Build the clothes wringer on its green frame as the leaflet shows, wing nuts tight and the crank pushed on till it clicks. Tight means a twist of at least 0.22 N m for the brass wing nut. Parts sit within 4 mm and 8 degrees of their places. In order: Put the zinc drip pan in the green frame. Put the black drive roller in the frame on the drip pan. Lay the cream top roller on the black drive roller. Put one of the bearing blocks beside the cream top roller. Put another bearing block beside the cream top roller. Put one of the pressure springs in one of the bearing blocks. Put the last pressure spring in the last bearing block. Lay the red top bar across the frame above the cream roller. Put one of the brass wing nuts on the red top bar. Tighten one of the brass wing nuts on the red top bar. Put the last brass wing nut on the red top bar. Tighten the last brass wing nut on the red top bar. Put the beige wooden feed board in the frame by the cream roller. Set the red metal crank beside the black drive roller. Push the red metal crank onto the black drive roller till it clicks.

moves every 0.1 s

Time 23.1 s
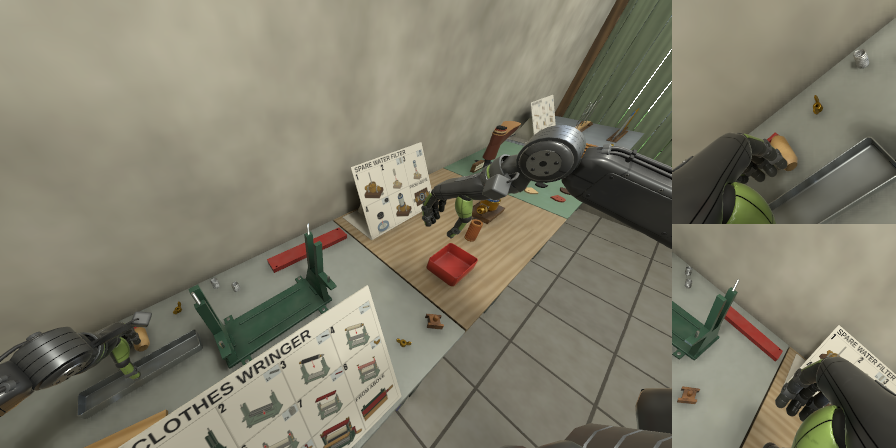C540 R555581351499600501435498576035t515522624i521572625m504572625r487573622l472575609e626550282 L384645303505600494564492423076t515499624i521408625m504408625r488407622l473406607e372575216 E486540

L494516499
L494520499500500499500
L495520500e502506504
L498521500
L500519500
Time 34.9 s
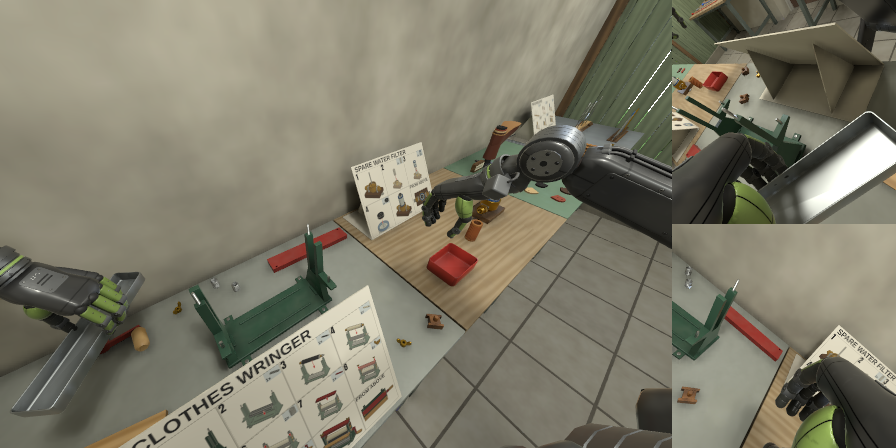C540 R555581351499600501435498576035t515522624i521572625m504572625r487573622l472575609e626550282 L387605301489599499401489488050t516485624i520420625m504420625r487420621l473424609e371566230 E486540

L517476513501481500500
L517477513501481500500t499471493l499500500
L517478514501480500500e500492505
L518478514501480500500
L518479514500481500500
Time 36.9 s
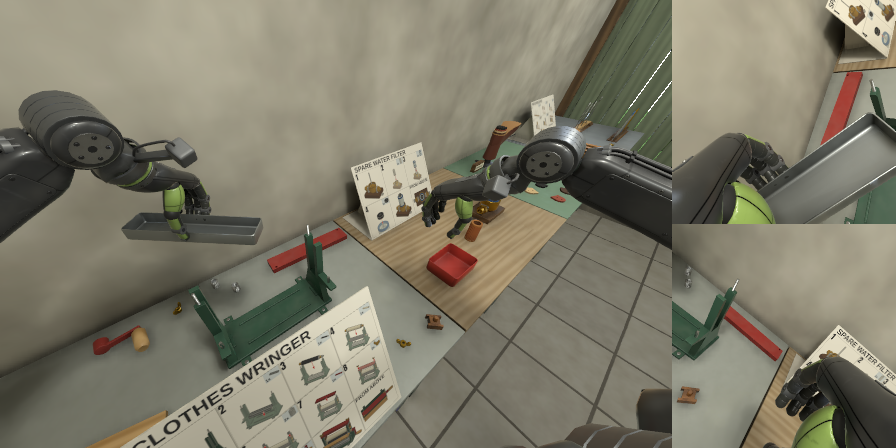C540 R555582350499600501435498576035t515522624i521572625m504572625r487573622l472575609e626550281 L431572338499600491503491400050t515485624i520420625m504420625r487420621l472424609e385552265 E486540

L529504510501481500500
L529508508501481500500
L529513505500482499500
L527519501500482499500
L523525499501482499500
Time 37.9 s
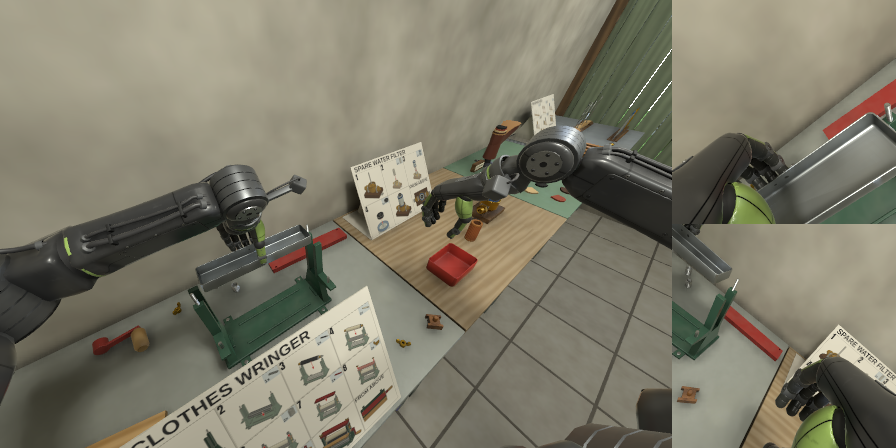C540 R554582350499600501435498576035t515522624i521572625m504572625r487573622l472575609e625550281 L454597343506600494563492422050t514485624i520420625m504420625r487420621l473423609e404557283 E486540

L500504498500498500500
hold
hold
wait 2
L498498498
hold
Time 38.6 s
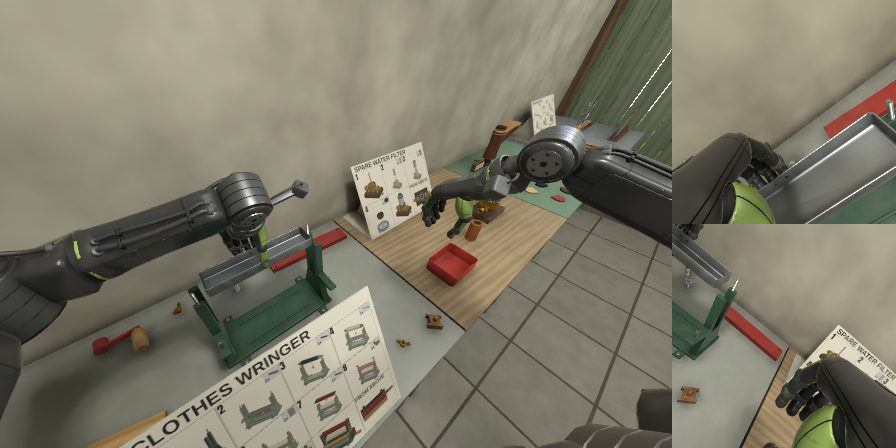C540 R555582350499600501435498576035t515522624i521572625m504572625r487573622l472575609e625550281 L455599342506600494564492424050t514485624i520420625m504420625r487420621l473423609e404558283 E486540

hold
Lt501471494l499501500
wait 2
Le501495501
Le498482500
L499499498e500474500
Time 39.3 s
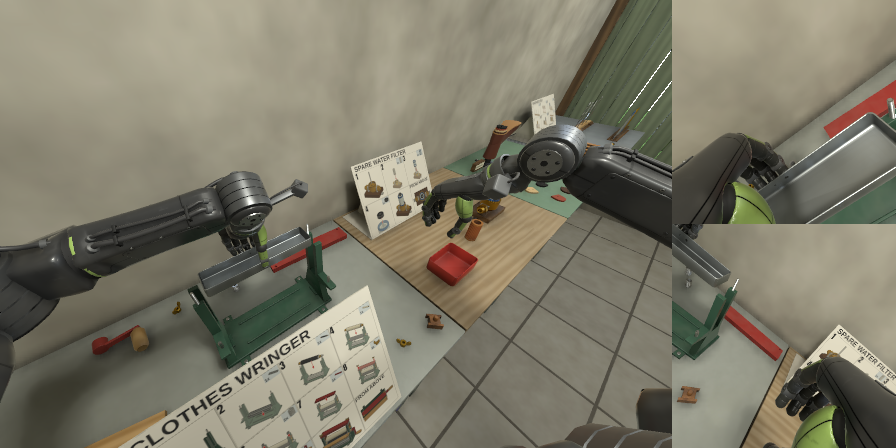C540 R555581350499600501435498576035t515522624i521572625m504572625r487573622l472575609e625550281 L454599342506600494564492424051t514486624i520421625m504420625r487420621l472424609e404554283 E486540

L500498498e500472499
Le502473499
Le504473499
Le503481499
hold
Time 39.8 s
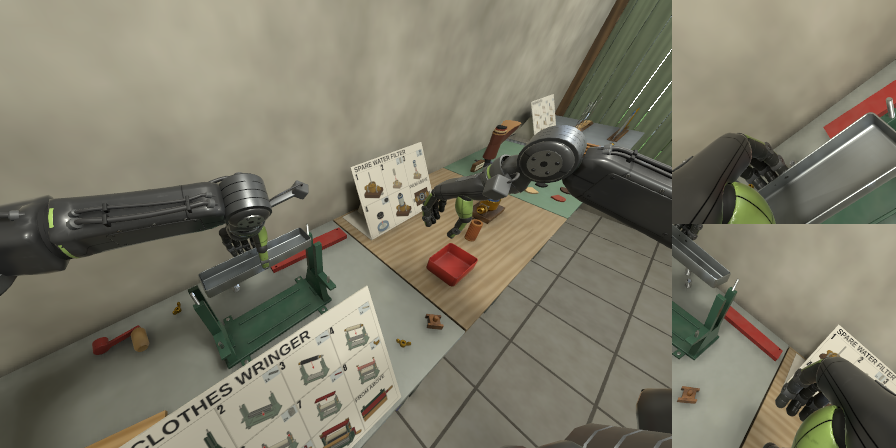C540 R555581350499600501435498576035t515522624i521572625m504572625r487573622l472575609e625550281 L454599342506600495564492424051t514486624i520421625m504420625r487420621l472424609e404541282 E486540

hold
L498509500500501500500
L497521501
L497533501e501516503
L499541500501500500500
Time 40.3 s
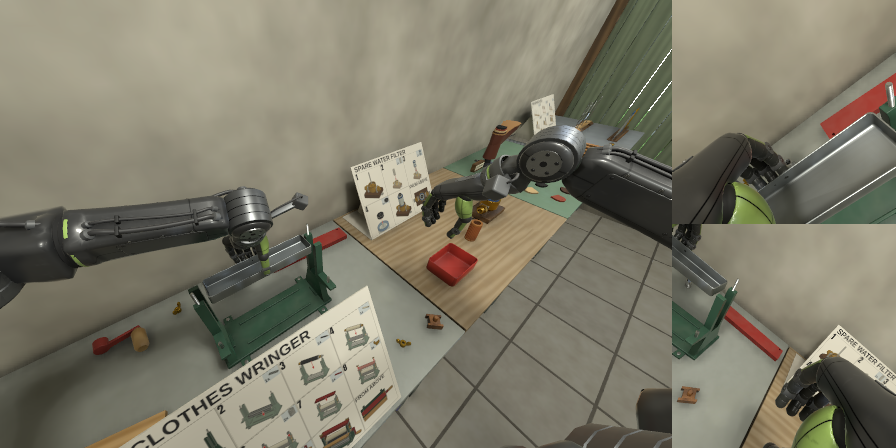C540 R555582350499600501435498576035t515522624i521572625m504572625r487573622l472575609e625550281 L454608343506600494563492423051t514486624i520421625m504420625r487420621l472424609e404545283 E486540

L500546499
L500547498
L499547498499500499500e505527503
L499547499497500498500e507525503
L499545500494500497500
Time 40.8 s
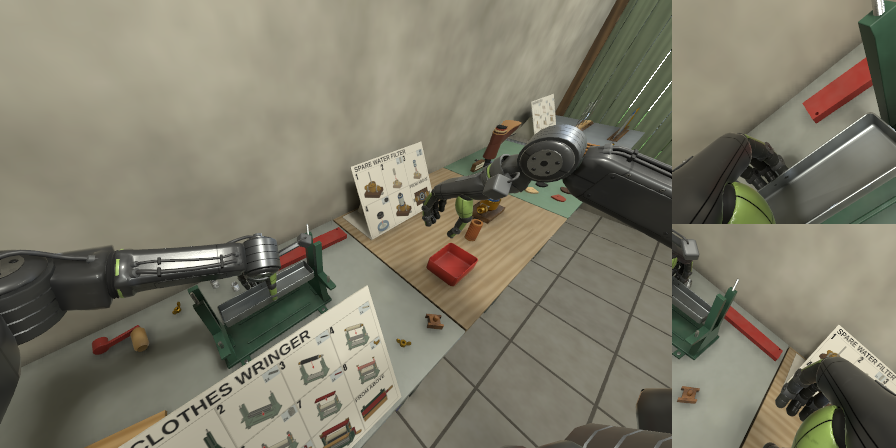C540 R555581350499600501435498576035t515522624i521572625m504572625r487573622l472575609e625550281 L454634343507599492563490423051t514486624i520421625m504420625r487420621l472424609e406559285 E486540

L498542500493500497500
L498536500493500497500
L499527500494500498500
L499514499
hold
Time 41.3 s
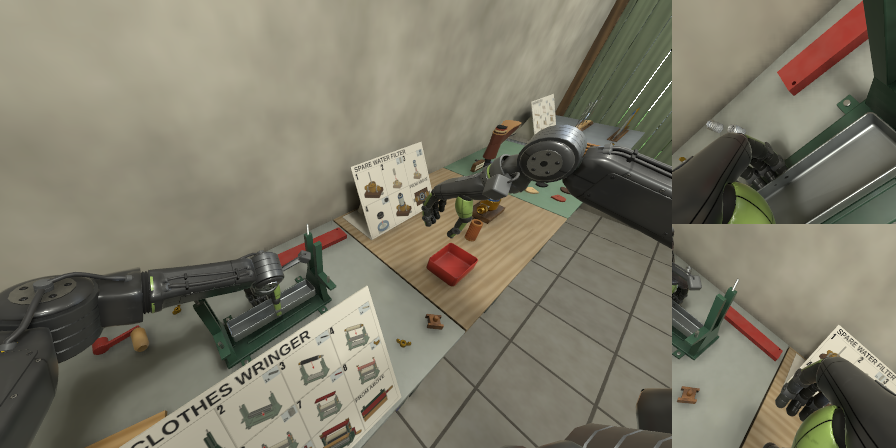C540 R555581350499600501435498576035t515522624i521572625m504572625r487573622l472575609e625550281 L453652343511598481562479425051t514486624i520421625m504420625r487420621l472424609e410569285 E486540

hold
L499497499
Ll501500500e503498502
L500498499e504489504
Le506483506
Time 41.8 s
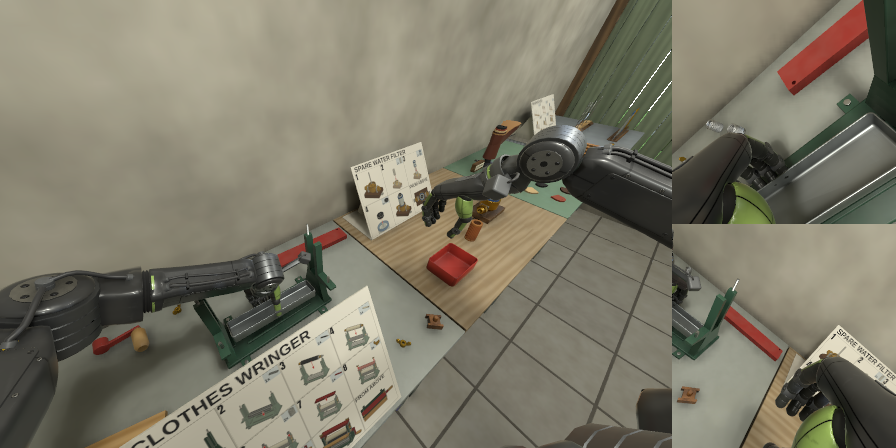C540 R555581350499600501435498576035t515522624i521572625m504572625r487573622l472575609e625550281 L453652343511598482562479425051t514486624i520421625m504420625r487420621l473424609e411567286 E486540

Le510480508
L499498499e510479507
L499498499e508485505
Le504494502
hold
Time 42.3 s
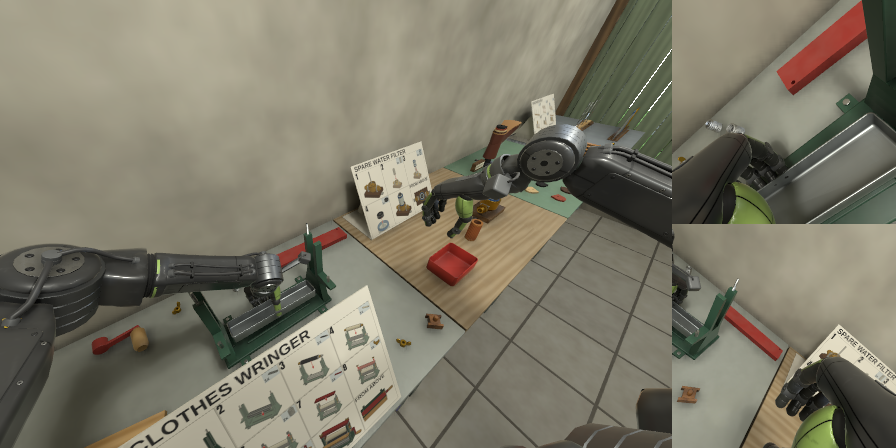C540 R555581350499600501435498576035t515522624i521572625m504572625r487573622l472575609e625550281 L453652343511598482562479425051t514486624i520421625m504420625r487420621l473424609e414558289 E486540

hold
hold
hold
L498503499499500499500
L497507500499501499500e500512499
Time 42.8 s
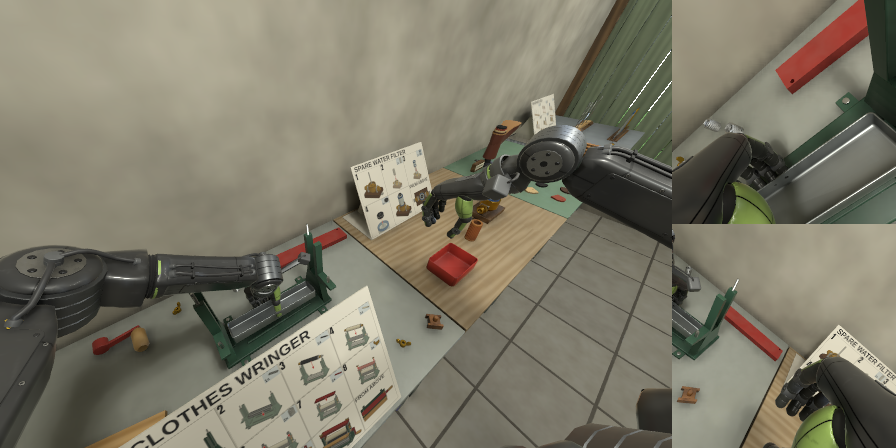C540 R554581350499600501435498576035t515522624i521572625m504572625r487573622l472575609e625550281 L453653343512597481562478425051t514486624i520421625m504420625r487420621l473424609e414559289 E486540

L499505501e499514498
L501501501e499511498
L501500500501499499500e500507499
L500500499502499498500
L498500499503500497500
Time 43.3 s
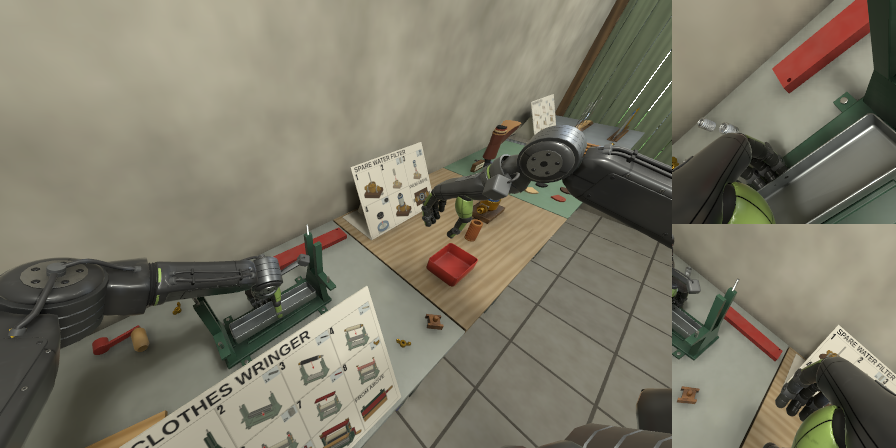C540 R555581350499600501435498576035t515522624i521572625m504572625r487573622l472575609e625550281 L453655344513598482562478424051t514486624i520421625m504420625r487420621l473424609e413564288 E486540

L497501499t502470493m501509499l499500500
L497500500502500499500
L497499500502499501500
L499499498504499503500
L500500497506500504500
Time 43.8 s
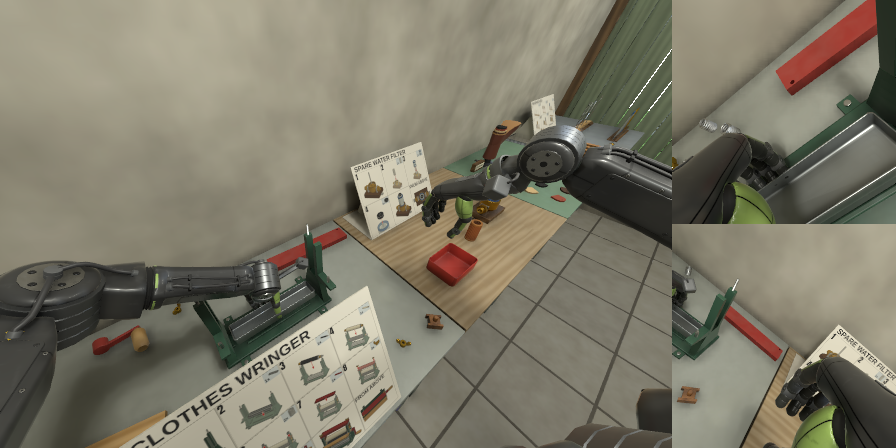C540 R555582350499600501435498576035t515522624i521572625m504572625r487573622l472575609e625550281 L452656344512599488562483424051t515486624i521421625m504420626r487420621l472424609e412564287 E486540

L501500496506500505500
L501500496506500505500
hold
L500499498
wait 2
L499498498501500500500t501485498i500508499m500505499r500502500
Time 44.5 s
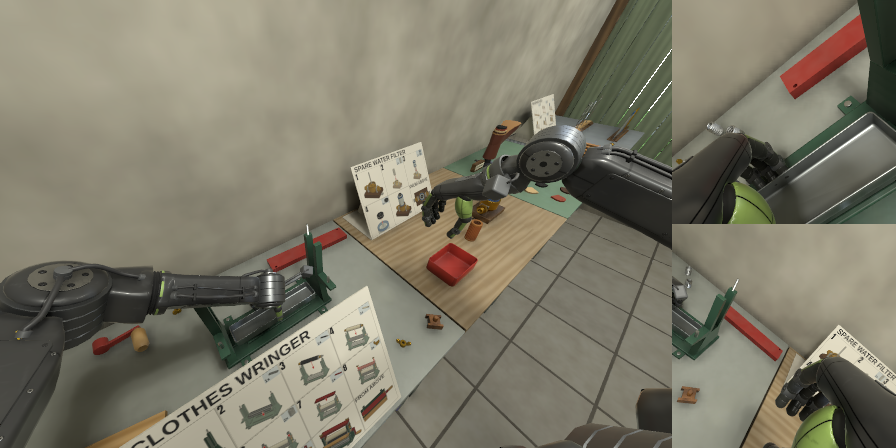C540 R554582350499600501435498576035t515522624i521572625m504572625r487573622l472575609e625550281 L453657344506600494563491423051t515486624i521421625m504420626r487420621l472424609e413565288 E486540

Lt501500500i500501500m500501500r500501500
Lt500502500i500498500m500498500r500498500l500498500
L500498499t499504500i500496500m500495500r500495500l500495500
Lt499510500i500489500m500489500r500489500l500488500
Lt499511500i500489500r500491500l500486499
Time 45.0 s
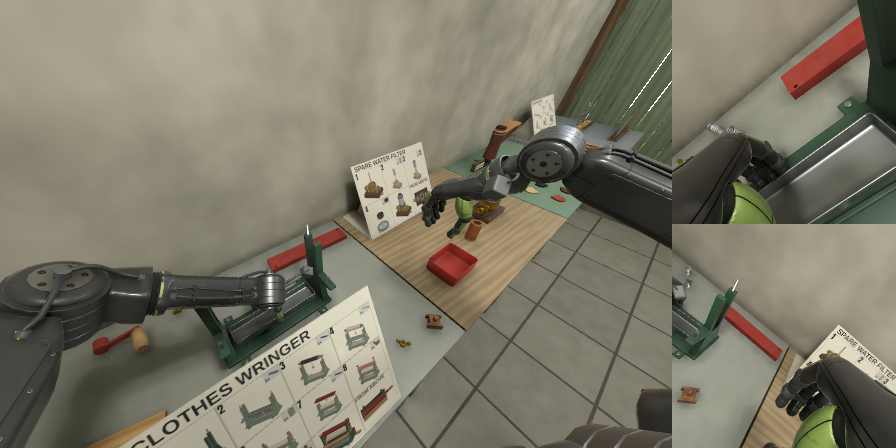C540 R555582350499600501435498576035t515522624i521572625m504572625r487573622l472575609e625550281 L453657343506600495563492423062t515492625i521415625m504414626r487415622l472417610e413565288 E486540

L499499499t500506500i500495500m500495500
Ll501496499
L499495499t500499500
L499486499t500499500
L499478499e498486501
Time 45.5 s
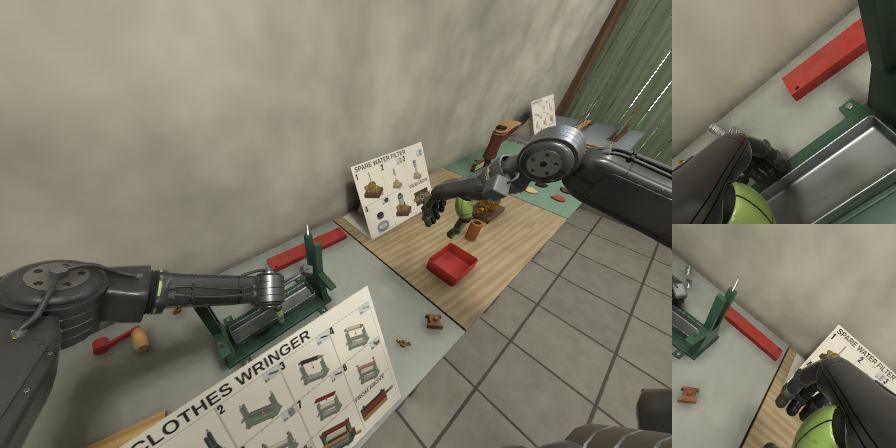C540 R555582350499600501435498576035t515522624i521572625m504572625r487573622l472575609e625550281 L453655344506600495563492423073t515497625i521410625m504409626r487409621l472407608e412564287 E486540

L499472499e496481500
L499472498e495483499
L500475498e498486500
L500482499
hold
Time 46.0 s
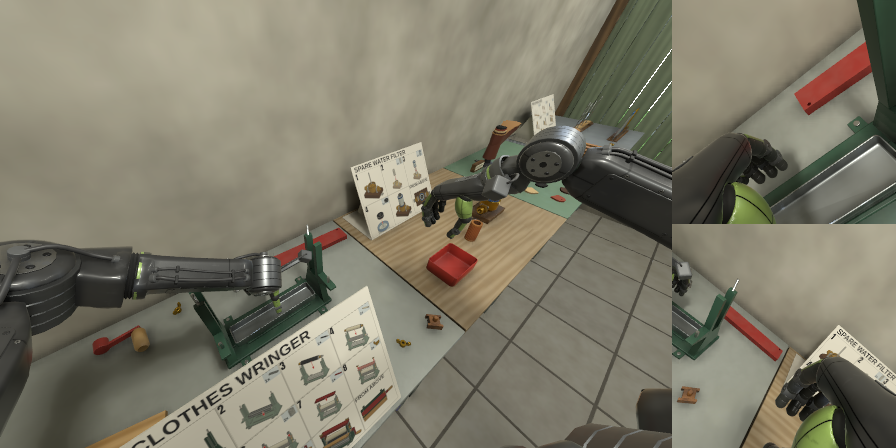C540 R554582350499600501435498576035t515522624i521572625m504572625r487573622l472575609e625550282 L453642344506600495563492423073t515497624i521410625m504409626r487409621l472407608e410555287 E486540

hold
L499499499
hold
L497490498500503500500t500501500i500498500m500499500r500498500l500499500
L493475497500508499500
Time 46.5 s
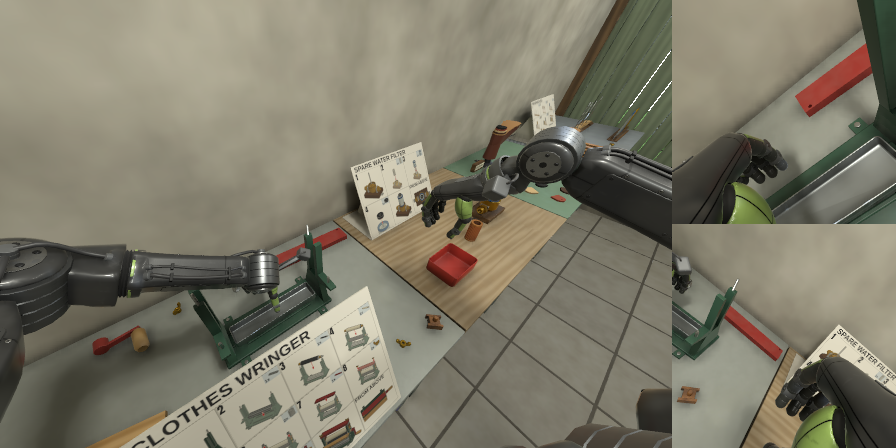C540 R554582350499600501435498576035t515522624i521572625m504572625r487573622l472575609e625550281 L452640343506600494560492421074t515498624i521409625m504409626r487408621l472407608e409554286 E486540

L488460496499512497500i500499500
L485451495499515497500e471470479
L483448495499518497500e471468475
L482449494499519498500e473472473
L481451493499519498500e474477471
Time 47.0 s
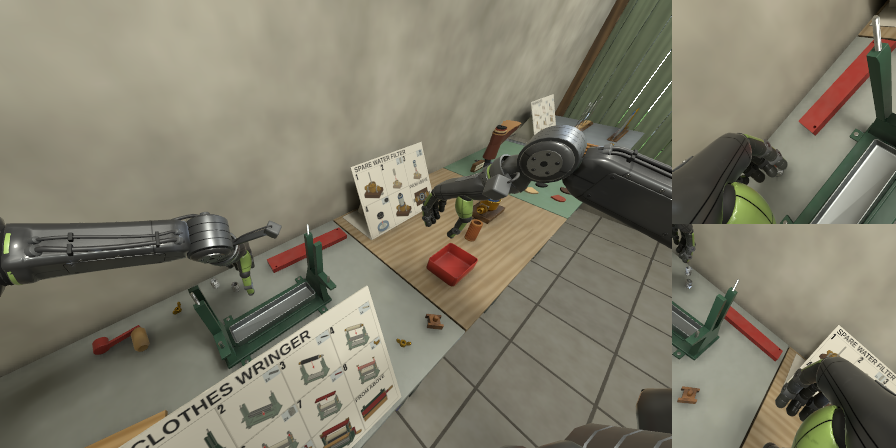C540 R555581350499600501435498576035t515522624i521572625m504572625r487573622l472575609e625550282 L444614341509599491533488406075t515498625i521408625m504408626r487407621l473408608e395538274 E486540

L480455491499519498500e475483470
L479458490499519498500e477487470
L478461488500519499500e479491470
L476465485500519499500e480495470
L475468482499519499500
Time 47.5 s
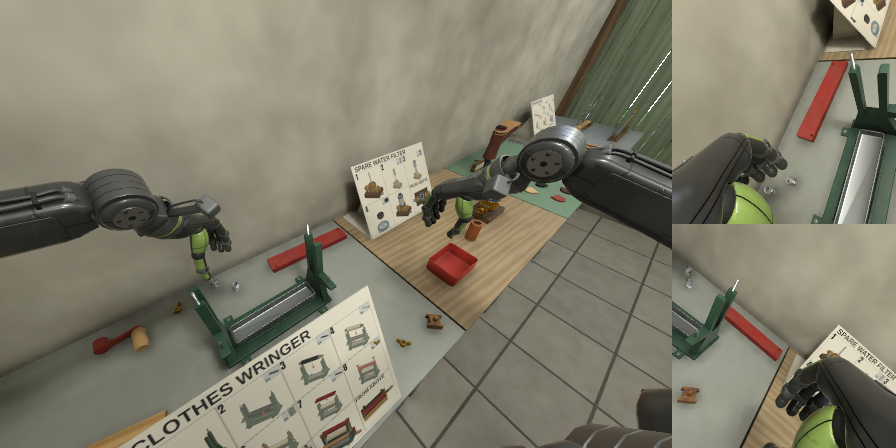C540 R555582351498600501435498576035t515522624i521572625m504572625r487573622l472575609e625550282 L433593334508599488499488401075t515498624i521408625m504408626r487407621l473408608e383532257 E486540

L475471480499520499500
L474476478500520500500
L474480476500519500500
L474484473500519500500
L475489471499520500500
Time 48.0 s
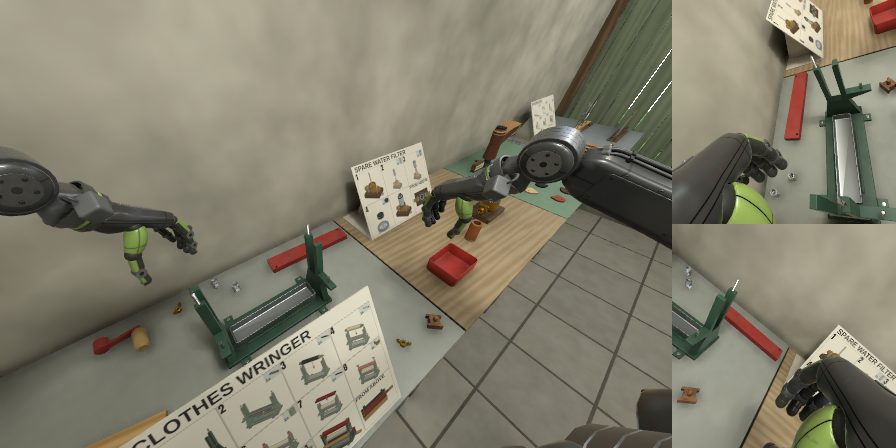C540 R555582351499600501435498576035t515522624i521572625m504572625r487573622l472575609e626550282 L420582321503599486464488408075t515498625i521408625m504408626r487407621l473408608e375535240 E486540

L476494469499520500500
L477499468500519499500
L478502468500519500500
L480505467500519500500
L482507467500519500500
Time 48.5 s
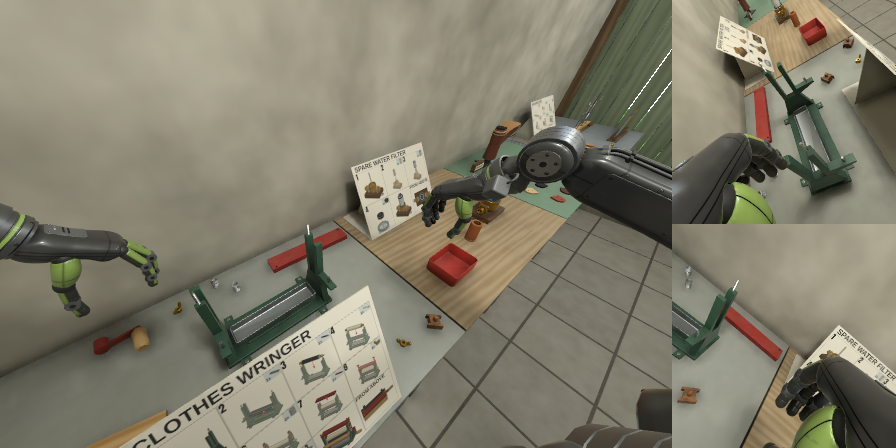C540 R555582351499600501435498576035t515522624i521572625m504572625r487573622l472575609e626550282 L408584304498599486434488426075t515498625i521408625m504408626r487407621l473408608e370542225 E486540

L483509467499519500500
L484510467499519500500
L486512466500519500500
L487514466500519500500
L488515466500519500500
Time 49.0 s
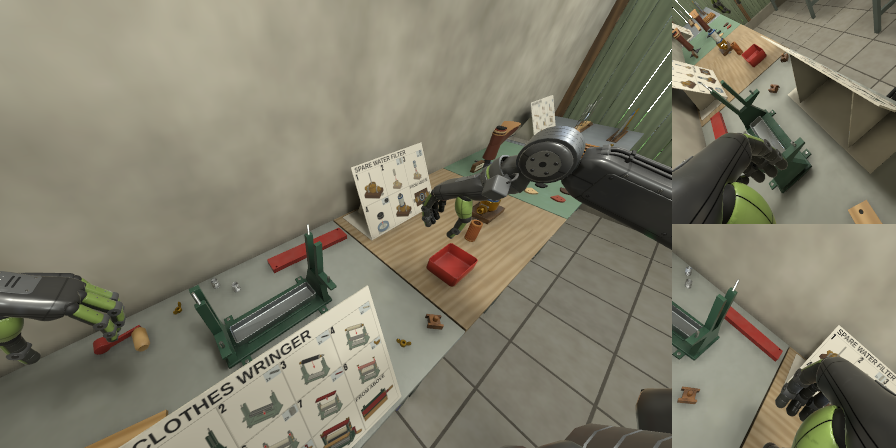C540 R555582351499600501435498576035t515522624i521572625m504572625r487573622l472575609e626550282 L401591286493599488412488454075t515498624i521408625m504408626r487407621l473408608e369549212 E486540

L489516466500519500500
L490517465500519501500
L491517465501519501500
L492518465501519500500
L493519465500519500500
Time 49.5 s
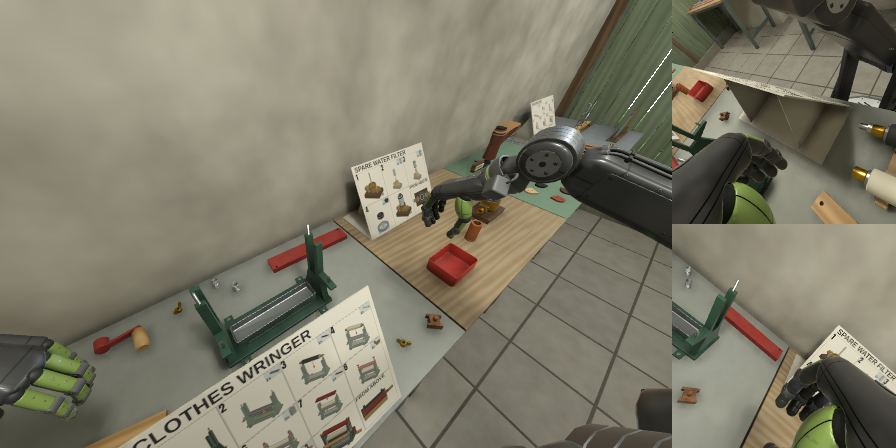C540 R555582351499600501435498576035t515522624i521572625m504572625r487573622l472575609e626550282 L397600270489599492402488484075t515498624i521408625m504408626r487407621l473408608e371554199 E486540

L494520465500519500500e506509478
L495520464501519500500e508510477
L496521463501519501500e509511475
L497521463501519501500
L497522462500519500500
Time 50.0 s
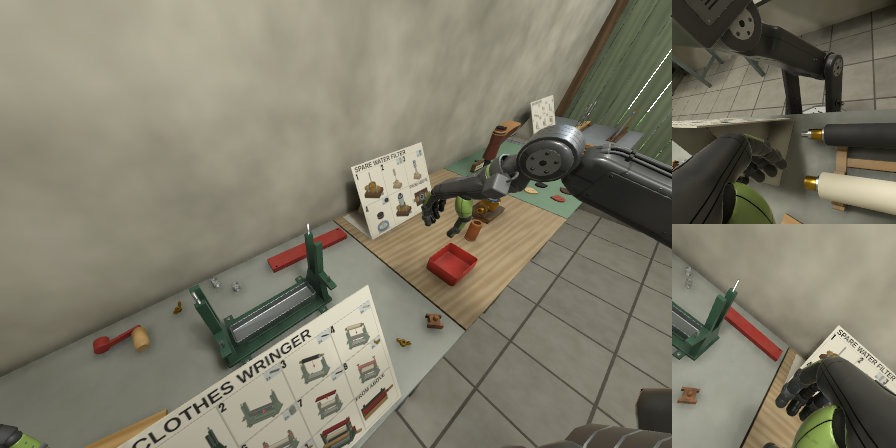C540 R555581351499600501435498576035t515522624i521572625m504572625r487573622l472575609e625550283 L394613248486599499404487523075t515498625i521408625m504408626r487407621l473408608e376558186 E486540

L498523461500518500500
L499524460501518500500
L501525459501519500500e518507469
L502525458501519501500
L503526457502518501500
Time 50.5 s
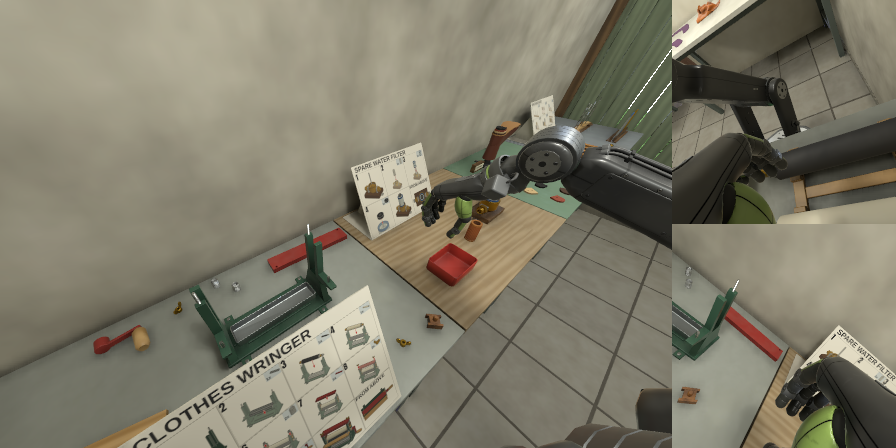C540 R555582351499600501435498576035t515522624i521572625m504572625r487573622l472575609e626550283 L395628226486599506417485554075t515498625i521408625m504408626r487407621l473408608e385561170 E486540

L505527455501518500500
L507527455501518500500e526495471
L507525461502516500500
L506522470502512500500
L505515481501508500500
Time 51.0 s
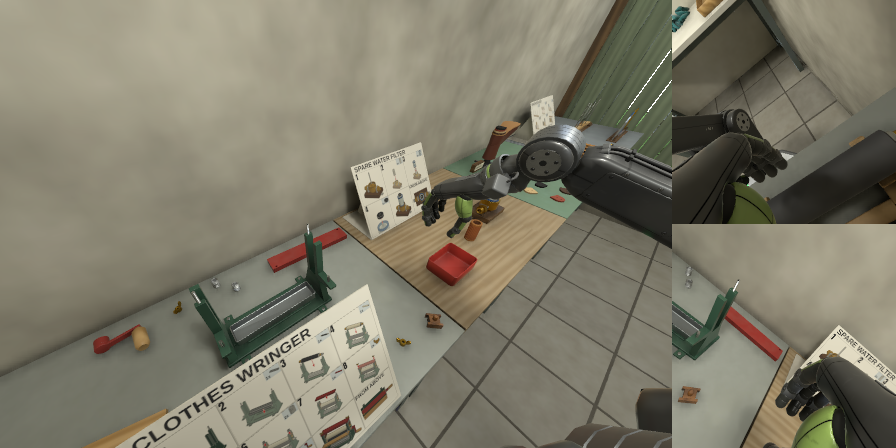C540 R555581351499600501435498576035t515522624i521572625m504572625r487573622l472575609e625550283 L399642206488598513436482575075t515498625i521408625m504408626r487407621l473408608e398557157 E486540

L502506492
hold
hold
hold
hold
hold
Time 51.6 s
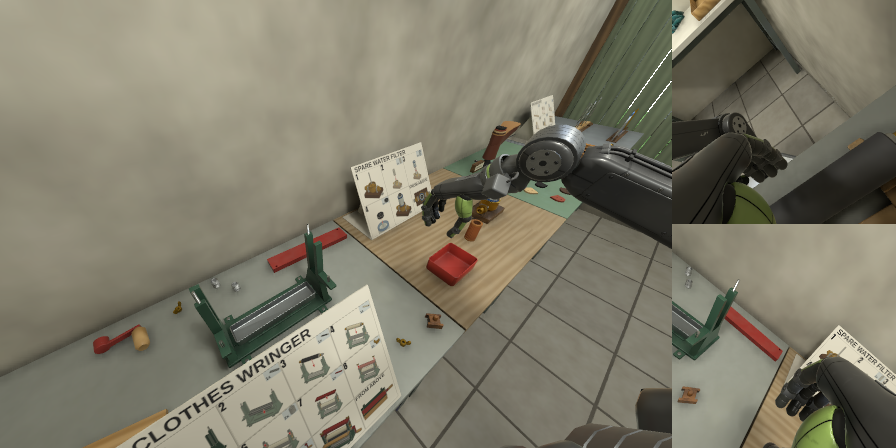C540 R555581351499600501435498576035t515522624i521572625m504572625r487573622l472575609e625550283 L399643205488598514437482576075t515498624i521408625m504408626r487407621l473408608e399556156 E486540

L500500501
L500500502
hold
hold
hold
L499510499
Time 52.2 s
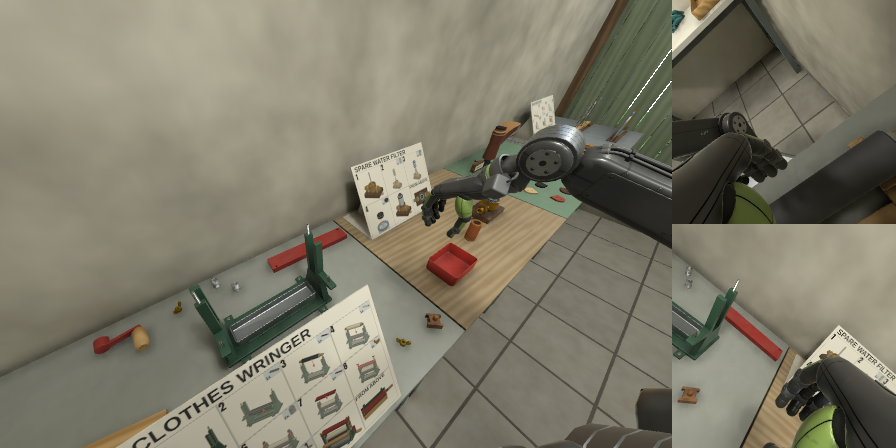C540 R555581351499600501435498576035t515522624i521572625m504572625r487573622l472575609e625550283 L399643206488598514437482576075t515498624i521408625m504408626r487407621l473408608e399557156 E486540

L498522499499499500500
L498527500e482501516
L499525500e479496521
L500520500e480493521
L501514500e484494518
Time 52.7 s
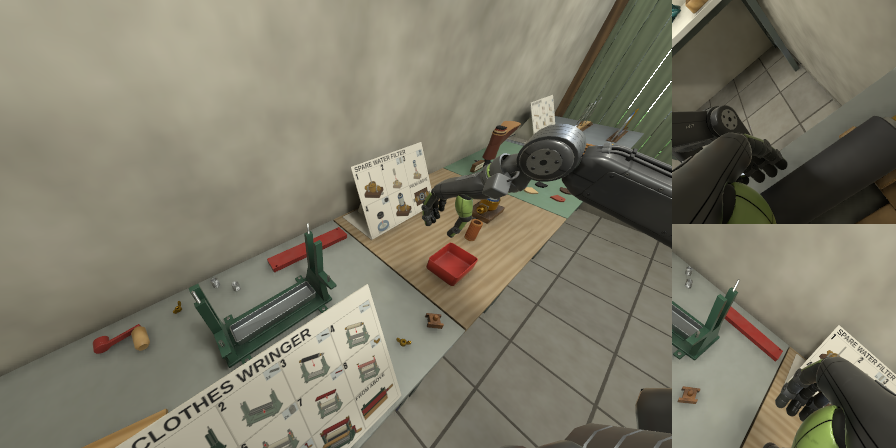C540 R555581351499600501435498576035t515522624i521572625m504572625r487573622l472575609e625550283 L399656205488598512437483575075t515498625i521408625m504408626r487407621l473408608e390556165 E486540

L501507500e490496512
hold
hold
hold
Lt500496500i500504500m500505500r500505500l500505501
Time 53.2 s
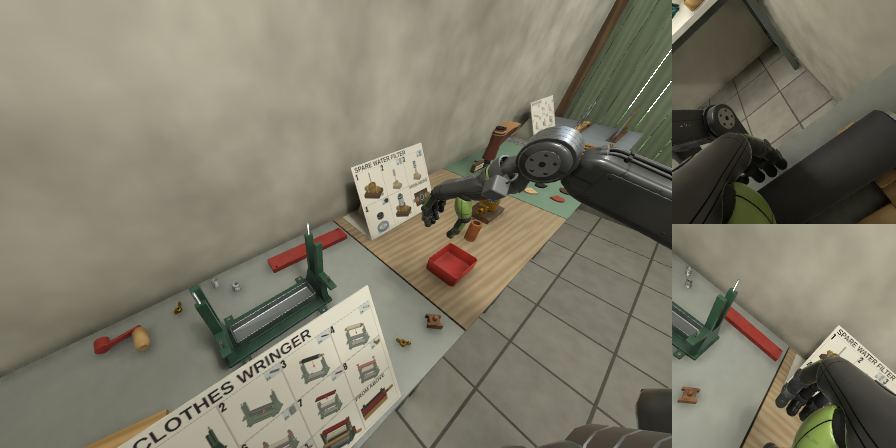C540 R555582351499600501435498576035t515522624i521572625m504572625r487573622l472575609e625550283 L399658205488598512437483575075t515498625i521408625m504408626r487407621l473408608e387555168 E486540

hold
Lt500496500i500504500r500505500l500505500
Lt500496500i500505500m500505500r500505500l499500499
Lt500496500m500505500r500505500l499498499
Lt500496500i500505500m500505500r500505500l499497498
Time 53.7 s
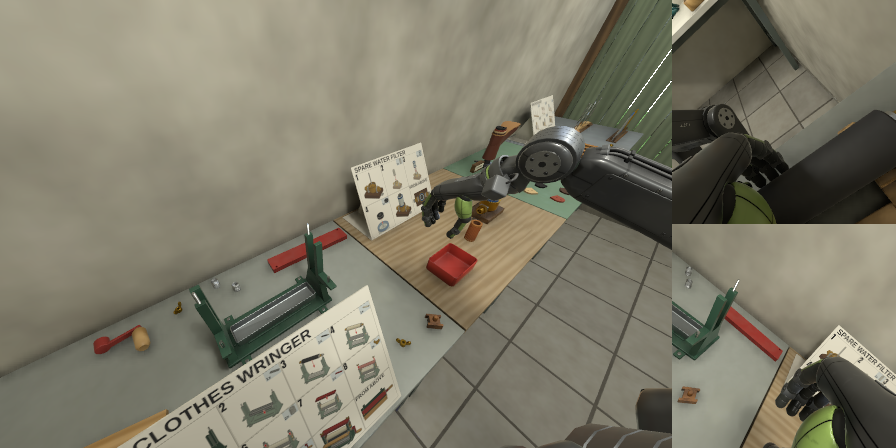C540 R555582351499600501435498576035t515522624i521572625m504572625r487573622l472575609e625550283 L399658205488598512437483575061t515492625i521415625m504416626r487416621l474418611e387555167 E486540

Lt500496500i500505500m500506500r500505500l499497498
Lt500496500i500505500m500506499r500505500l499496498
Lt500496500i500505500m500506499r500505500l499492498
Lt500496500i500505500m500506500r500505500
Lt500496500i500505500m500501500r500505500
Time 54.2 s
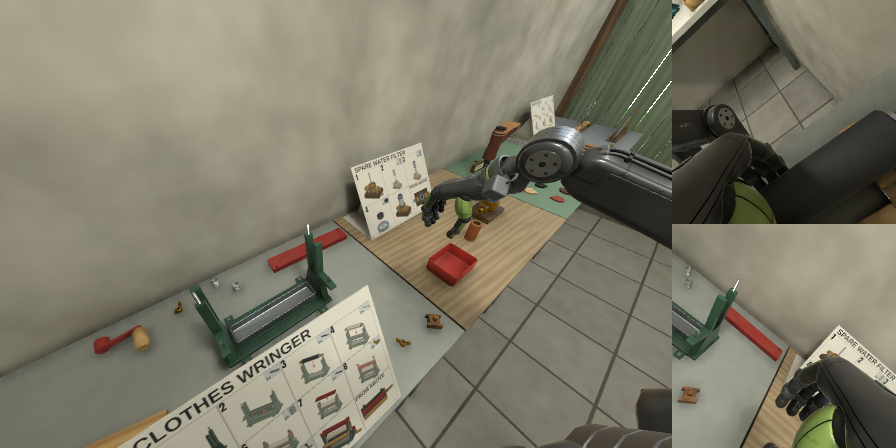C540 R555582351499600501435498576035t515522624i521572625m504572625r487573622l472575609e625550283 L399658205488598512437483575048t515486624i521423626m504423625r487423622l473412610e387555167 E486540

Lt500496500i500505500m500499500r501500500
Lt501492499i500504499m500503499r500501500
Lt502472494i500514497m500509498r500504499l500501500
Lt504456485i500523494m500514496r500506499l500502501
Lt505452481i499527492m500515495r500508499l500502501
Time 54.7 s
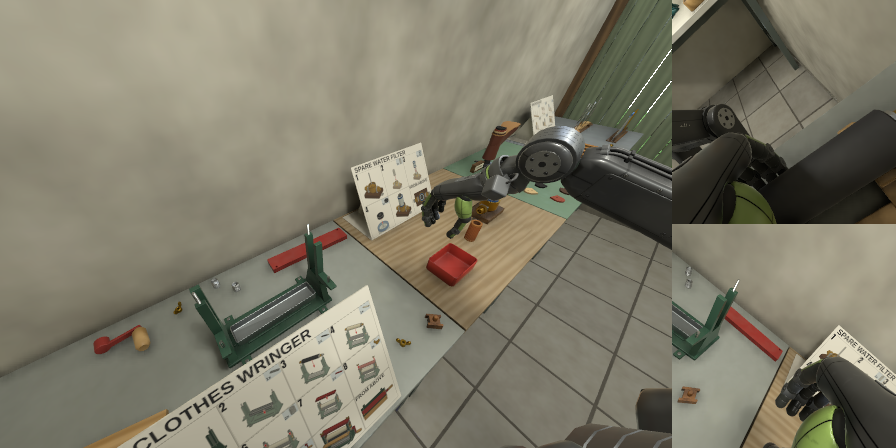C540 R555582351499600501435498576035t515522624i521572625m504572625r487573622l472575609e625550283 L399658205488598513437483575043t515482624i521425625m504424625r487423621l473411609e387555168 E486540

Lt505452480i499528491m501517495l500503501
Li499529491l500501500
hold
Lr501508498
hold
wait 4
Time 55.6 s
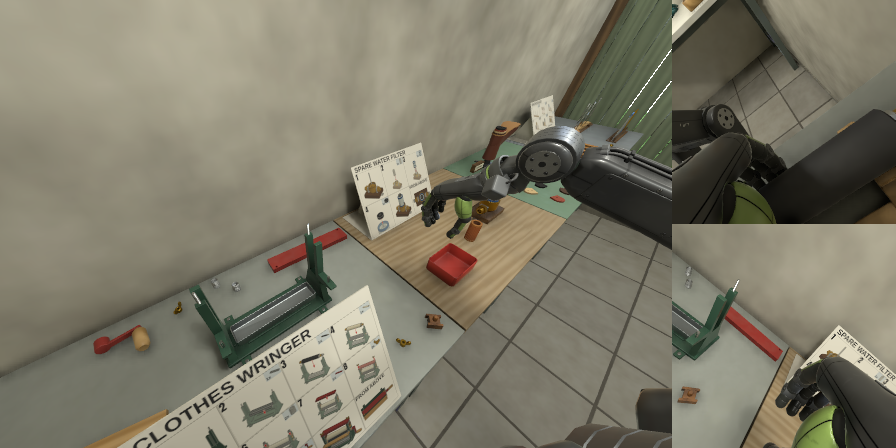C540 R555582351499600501435498576035t515522624i521572625m504572625r487573622l472575609e625550283 L399658205488598513437482576042t515482624i520425625m504424625r487424621l473416611e387555168 E486540

L500487501e502494496
L500475504
L500467516500500499500
L499461529500500498500
L499461539501499498500e490506513
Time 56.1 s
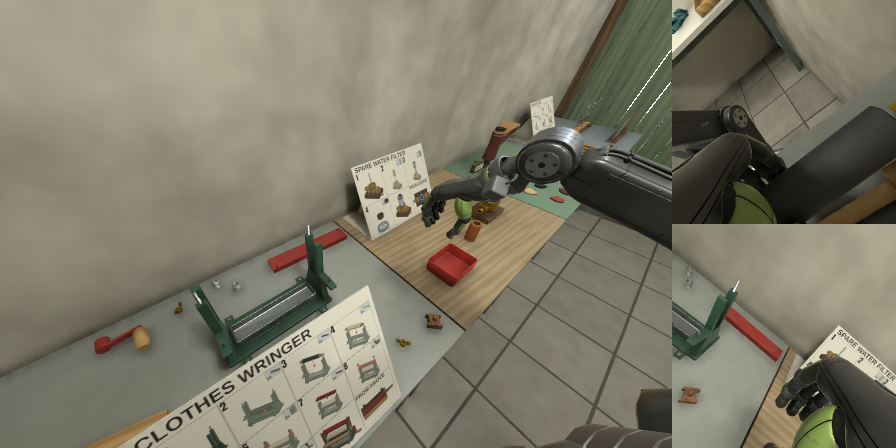C540 R555582351499600501435498576035t515522624i521572625m504572625r487573622l472575609e626550283 L398647212489599513436483575042t517482624i520424625m504425625r487424621l473416611e388553167 E486540

L499463543501499498500e486509521
L501465544e482508528
L503465544500500498500t502453480m500517495e480505533
L505466543e481505535
L506466543501499499500
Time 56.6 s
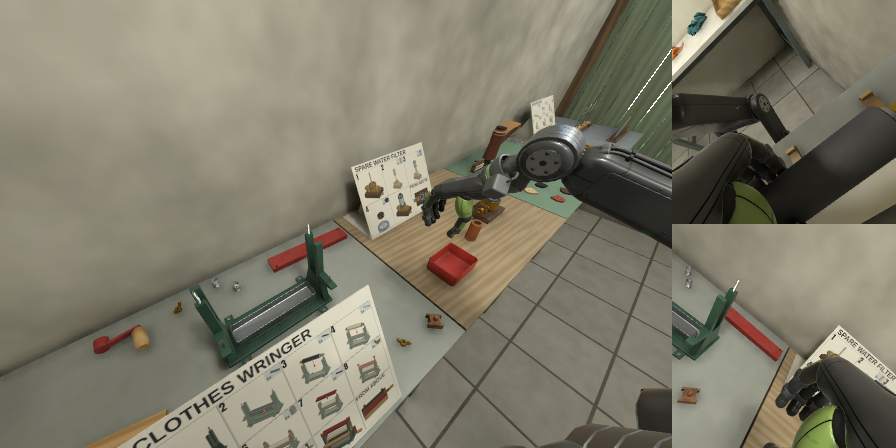C540 R555581351499600501435498576035t515522624i521572625m504572625r487573622l472575609e626550283 L399628236493599513435486574042t517482624i520425625m503425625r487425621l473416611e379556181 E486540

L508465543
L510465542501500499500
L512466542t501453480
L513466542
L515466541
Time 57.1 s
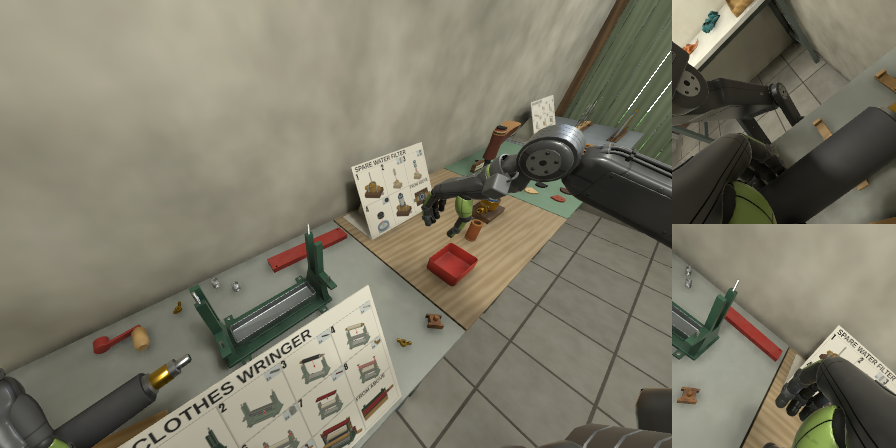C540 R555581351499600501435498576035t515522624i521572625m504572625r487573622l472575609e626550282 L404610262495599514434486574042t517482624i520425625m503425625r487425621l473416611e371554204 E486540

L517466541501500499500e498486547
L519467540
L520467540t500453480r501507499
L522469540
L524469541
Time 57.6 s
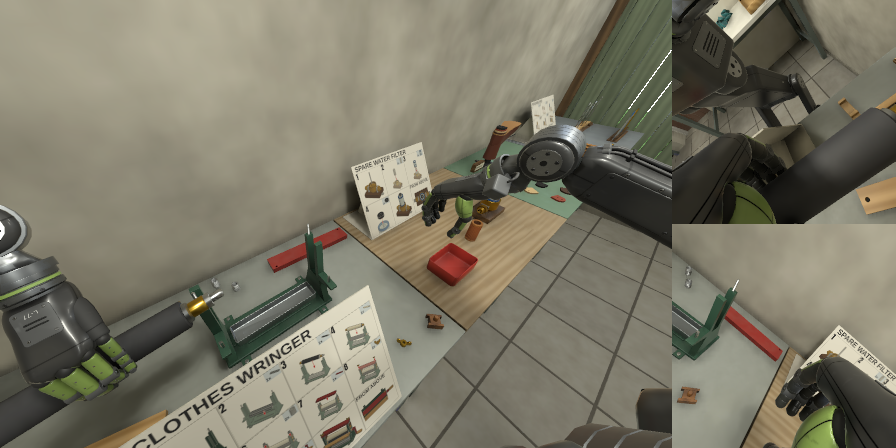C540 R555581351499600501435498576035t515522624i521572625m504572625r487573622l472575609e626550282 L414594285496599514434487574042t515482624i520425625m503425626r488424621l473415610e371546230 E486540

L525470540
L527472539501500501500e519483547
L529474539e522483545
L530476539501500501500e526485545
L531479540e530487544
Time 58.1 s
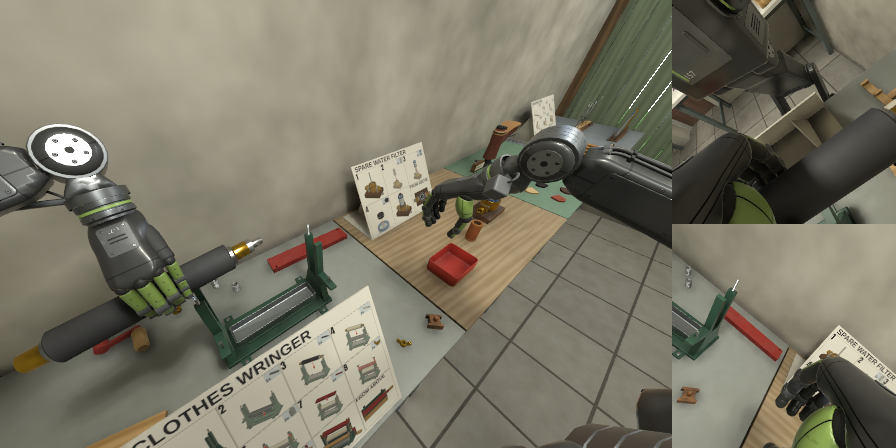C540 R555581350499600501435498576035t515522624i521572625m504572625r487573622l472575609e626550281 L426583305494599514434486574042t515482624i520425625m503425626r488424621l473415610e380538255 E486540

L532483540500500501500e534489543
L534488540e538491542
L535492540501501501500e541495540
L534499539501501502500e544500538
L533506538501501502500e547505536
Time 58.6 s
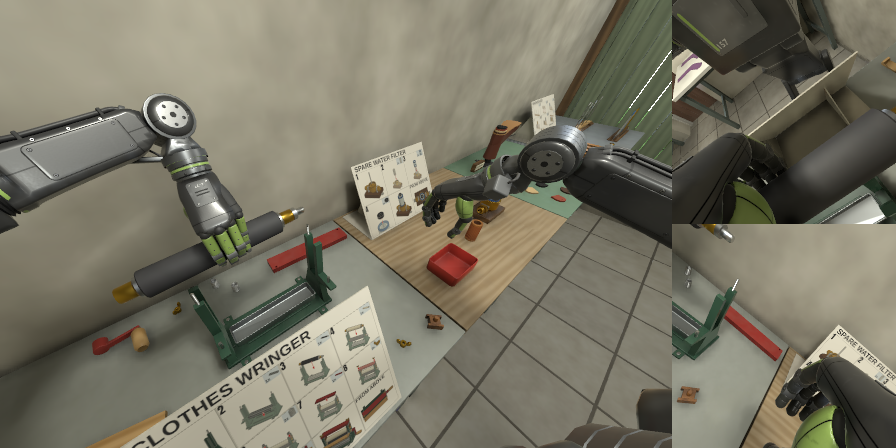C540 R555582350499600501435498576035t515522624i521572625m504572625r487573622l472575609e626550281 L446580330492599513435485574042t515482624i520425625m503425626r488424621l473415610e401534277 E486540

L529515534501500502500e545509531
L523522529500500502500e542513525
L514524519501501502500e530515518
L507522510501501502500e518515510
L501511503e509509505
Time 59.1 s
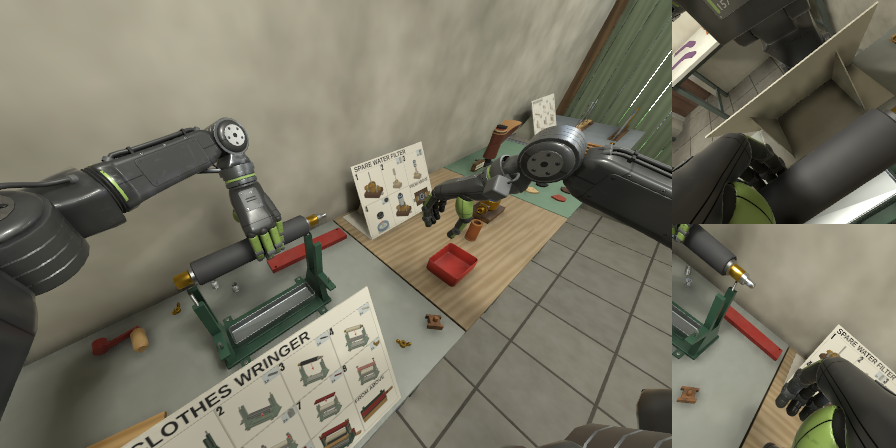C540 R554582350499600501435498576035t515522624i521572625m504572625r487573622l472575609e625550281 L454593343488598513436482575042t515482624i520425625m503424626r488424622l473415610e418541289 E486540

L499501499e504502501
Le502499500
hold
hold
L499496498
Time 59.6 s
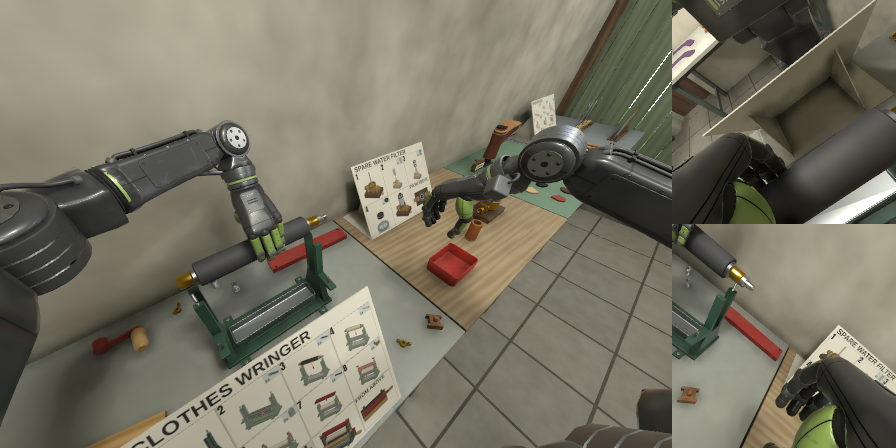C540 R555582350499600501435498576035t515522624i521572625m504572625r487573622l472575609e625550281 L454593343488598513436482575042t515482624i520425625m503424626r488424622l473414610e418541289 E486540

L498496497
L498496496
hold
hold
hold
L499500499
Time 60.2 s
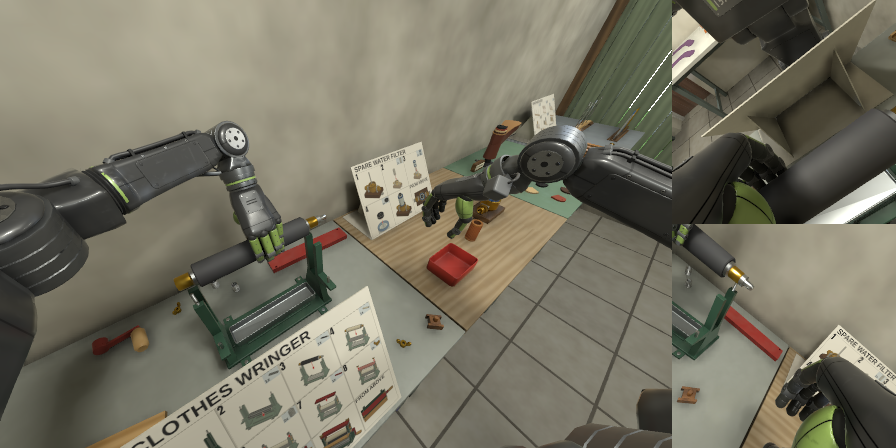C540 R555582350499600501435498576035t515522624i521572625m504572625r487573622l472575609e625550281 L454593342488598513436482575042t515482624i520425625m503424626r488424622l473414610e418541289 E486540

L499506499501501499500
L499510499
L499510498
L499509498
L500508497
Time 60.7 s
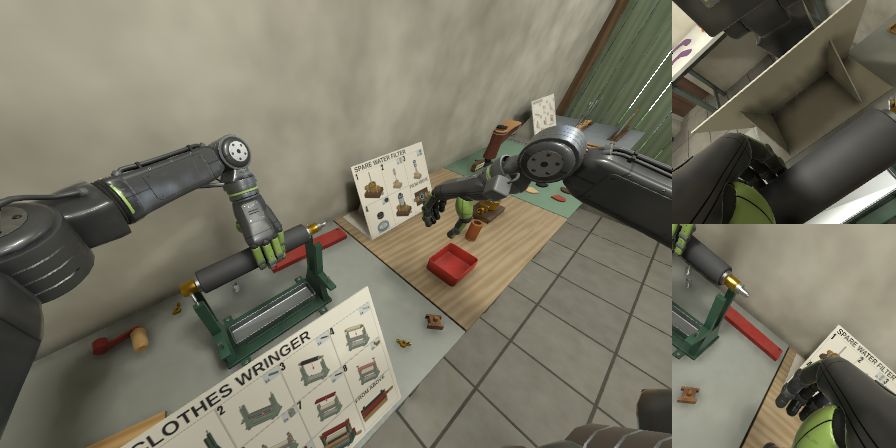C540 R555582350499600501435498576035t515522624i521572625m504572625r487573622l472575609e625550281 L454600343489598514437482575042t515482624i520425625m503424626r488424622l473414610e417545289 E486540

L500506498
L500505498
L500505498e503503501
L500506498e503503501
L499506498e503504502
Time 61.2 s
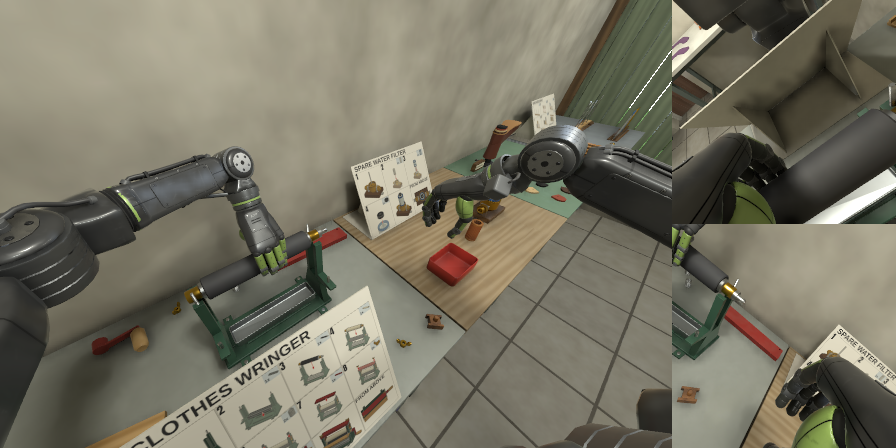C540 R555581350499600501435498576035t515522624i521572625m504572625r487573622l472575609e625550281 L454605343488598514437482575042t515482624i520425625m503424626r488424622l473414610e417547290 E486540

L499509497e502508502
L500516498e503511502
L500523498e504513502
L500526498
L500528497
